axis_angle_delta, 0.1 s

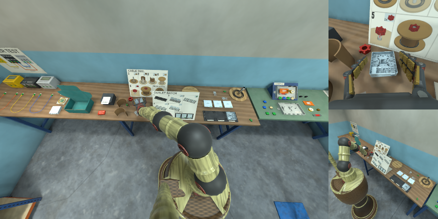R 708 486 902, 77 32 -55, 39 -92 0, 103. Base. Camera 48 201 1878, 50 1 -87, 3 -100 0

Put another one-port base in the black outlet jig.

position: -0.1 -0.1 -0.7; rotation: 0.91 -0.41 0.06 0.1; gripper: 10.6
base: 0.0 0.0 0.0
